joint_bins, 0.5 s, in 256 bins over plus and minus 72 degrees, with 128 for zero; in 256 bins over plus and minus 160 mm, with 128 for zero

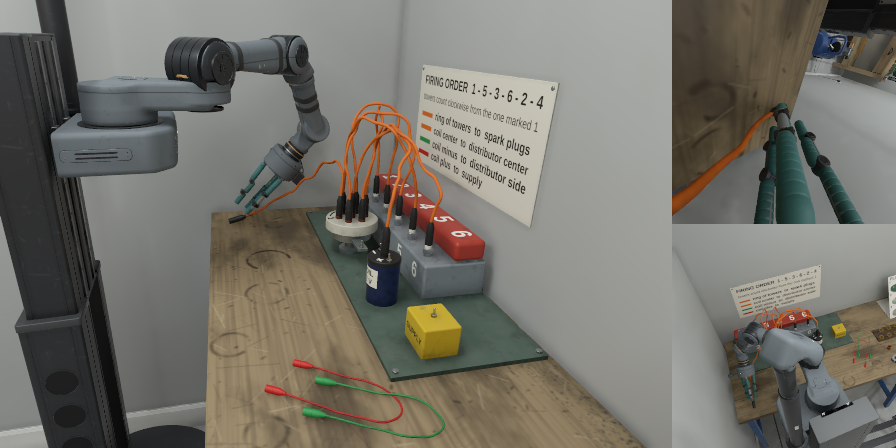R joints 6 -50 79 75 19 69 34, 327 306 59, -65 12 -75, -52 -79 33, 34. Torso joints 942. Base. Camera 174 -991 515, 29 88 -37, 95 -31 3

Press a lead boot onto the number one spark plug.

125 128 138 125 135 125 125 66 128 128 128 128
